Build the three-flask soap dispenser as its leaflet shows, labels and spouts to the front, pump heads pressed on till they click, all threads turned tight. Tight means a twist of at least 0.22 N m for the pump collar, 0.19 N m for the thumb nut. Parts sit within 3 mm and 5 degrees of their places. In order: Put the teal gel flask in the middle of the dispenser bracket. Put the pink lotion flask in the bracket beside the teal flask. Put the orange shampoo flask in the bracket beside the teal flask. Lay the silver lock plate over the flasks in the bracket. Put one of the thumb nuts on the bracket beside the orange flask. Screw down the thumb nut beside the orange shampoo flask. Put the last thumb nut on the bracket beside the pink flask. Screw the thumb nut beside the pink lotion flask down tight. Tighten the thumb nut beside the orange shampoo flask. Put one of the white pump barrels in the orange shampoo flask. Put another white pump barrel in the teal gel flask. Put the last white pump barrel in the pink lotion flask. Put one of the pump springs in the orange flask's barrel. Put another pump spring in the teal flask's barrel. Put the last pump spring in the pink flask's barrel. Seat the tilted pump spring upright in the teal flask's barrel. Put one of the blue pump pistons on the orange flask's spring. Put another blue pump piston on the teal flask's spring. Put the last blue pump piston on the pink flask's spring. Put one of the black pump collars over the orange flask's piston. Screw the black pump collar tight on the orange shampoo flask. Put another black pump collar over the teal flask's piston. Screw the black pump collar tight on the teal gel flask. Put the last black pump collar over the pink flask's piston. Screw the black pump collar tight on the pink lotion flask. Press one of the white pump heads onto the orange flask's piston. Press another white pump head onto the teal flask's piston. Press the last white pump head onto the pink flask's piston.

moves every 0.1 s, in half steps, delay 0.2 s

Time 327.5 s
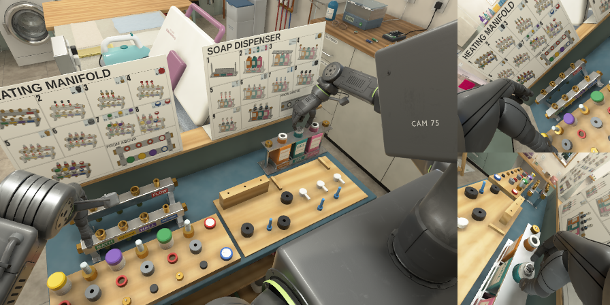C544 R566660449500600500404500471019t513517604i513561605m505537562r492534556l483533550e606601389 L435616325500600500545500411081t513510603i518411604m503410605r489410602l476412586e434595233

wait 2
Rt500505500i500496500
Rt500510500i500490500
Rt500511500i500490500
Rt500503500i500496500
Rt500504499i500496499m500500499r500500499l500500499
Rt501506498i501494498m500500497r500500497l500500498
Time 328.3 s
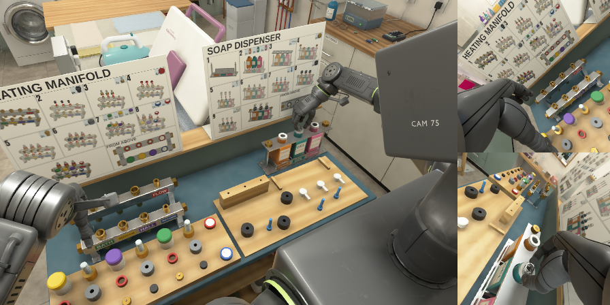C544 R566660449500600500404500471007t513525604i513554605m505537562r492534556l483533550e606601389 L435616325500600500545500411081t513510603i518411604m503410605r489410602l476412586e434595233

hold
Rm500500497l501500498
R500498498m500500497r500500498l501500498
R500496498r500500498
R498496500m500500497r500500498l500500498
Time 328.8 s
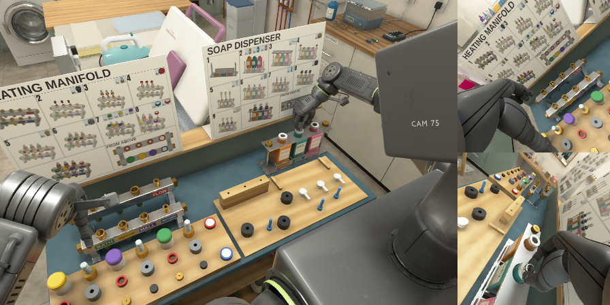C544 R566660449500600500404500471004t513528603i513551605m505537559r492534553l482533548e606601389 L435616325500600500545500411081t513510603i518411604m503410605r489410602l476412586e434595233

R498494502t500504499r500500498l500500498
hold
R498496498m500501498r500501498l500501499
R500496498
R502494498
